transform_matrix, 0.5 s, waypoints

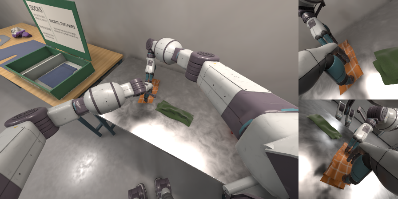R 787 -192 52, -3 1 -100, -85 52 3, 56, tips 21 20 153, 30 96 154, 6 96 154. L 644 -131 22, 1 -1 -100, -85 52 -1, 57, tips 21 -19 153, 30 -96 155, 5 -96 155. Base. Head -14 54. Camera 163 -18 674, 56 -14 -81, -25 -97 0
right matrix: -0.522 -0.853 -0.029 0.787 -0.853 0.522 0.006 -0.192 0.010 0.028 -1.000 0.052; gripper: 0.056; thumb: 0.021 0.020 0.153; index: 0.030 0.096 0.154; middle: 0.006 0.096 0.154
left matrix: -0.523 -0.852 0.011 0.644 -0.853 0.523 -0.010 -0.131 0.003 -0.015 -1.000 0.022; gripper: 0.057; thumb: 0.021 -0.019 0.153; index: 0.030 -0.096 0.155; middle: 0.005 -0.096 0.155
base: 0.000 0.000 0.000
head: -0.250 0.951

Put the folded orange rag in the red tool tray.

right matrix: -0.522 -0.852 -0.026 0.786 -0.853 0.522 0.004 -0.192 0.010 0.025 -1.000 0.046; thumb: 0.022 0.020 0.153
left matrix: -0.522 -0.853 0.014 0.644 -0.853 0.522 -0.012 -0.130 0.003 -0.018 -1.000 0.019; gripper: 0.058; thumb: 0.021 -0.017 0.153; index: 0.030 -0.095 0.155; middle: 0.006 -0.096 0.155
head: -0.248 0.951
